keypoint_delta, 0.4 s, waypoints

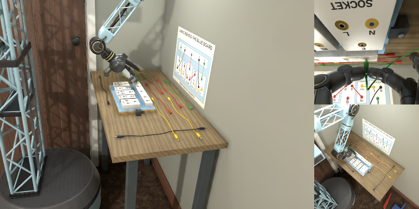R -79 543 1405, 73 67 16, -19 -4 98, 3, tips 0 -14 158, 30 94 176, 0 11 161, -30 99 175. Camera 616, 4 44 90, 100 -8 0

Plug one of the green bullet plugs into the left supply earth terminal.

R501502500499500504501501495t500515490m500477485r500501500
